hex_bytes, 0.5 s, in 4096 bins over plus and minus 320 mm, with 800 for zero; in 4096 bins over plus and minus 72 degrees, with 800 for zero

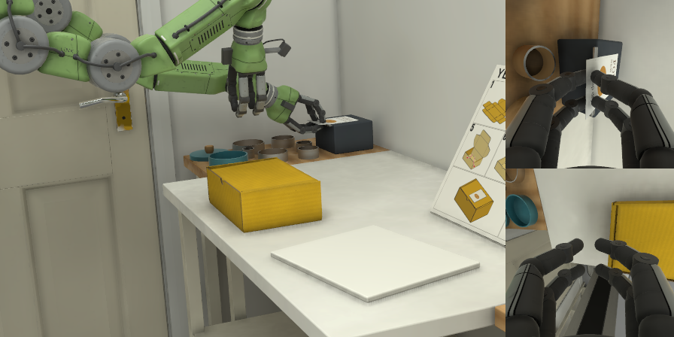R -33 277 1737, -9 95 29, 30 31 -90, 13, tips 19 -14 147, 18 14 147, -18 14 147, -18 -14 147. L 135 389 2121, 75 53 41, 50 -85 19, 0, tips 18 8 146, 18 -6 146, -18 -5 146, -18 10 146. Base. Camera 467, -2 23 97, 100 7 0

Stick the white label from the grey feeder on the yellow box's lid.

800800800800800800E64800800800800800800800800800800800800800800800800800800FFF8007CC7E58008447D580084B7D48007BB7D4800800800
